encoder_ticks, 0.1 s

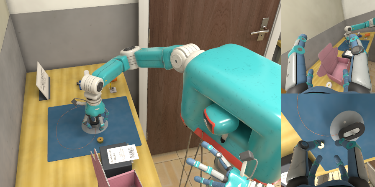R joints 8 67 -8 114 -112 99 30, 346 -458 80, 0 -1 -100, -100 4 0, 50, tips 0 -32 123, 32 0 123, 0 31 123, -32 0 123. L joints 25 40 -2 140 -99 54 -68, 370 117 382, 38 -92 -7, -83 -38 42, 126, tips 0 73 123, 73 0 123, 0 -73 123, -73 0 123. Torso joints 516. Base. Camera 752 407 996, -46 -63 -62, -80 59 0
2136,2808,1957,3347,777,3174,2392,50,0,-32,123,32,0,123,0,31,123,-32,0,123,2334,2507,2023,3645,926,2662,1271,126,0,73,123,73,0,123,0,-73,123,-73,0,123,516,0,0,2048

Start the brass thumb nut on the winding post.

2174,2784,1902,3355,755,3173,2358,41,0,-27,122,26,0,122,0,24,122,-26,0,122,2334,2507,2023,3645,926,2662,1271,126,0,73,123,73,0,123,0,-73,123,-73,0,123,516,0,0,2048
